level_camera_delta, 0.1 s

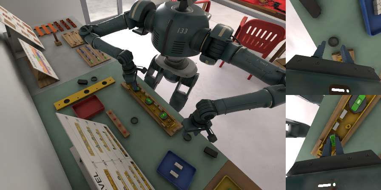R -13 663 603, 25 97 -3, -11 0 -99, 13. L 252 662 311, 0 100 0, -99 0 -15, 49. Base. Camera 707, 4 77 63, 100 -5 0

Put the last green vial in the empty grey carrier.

R500500500500500500495 L500500500 B500500500
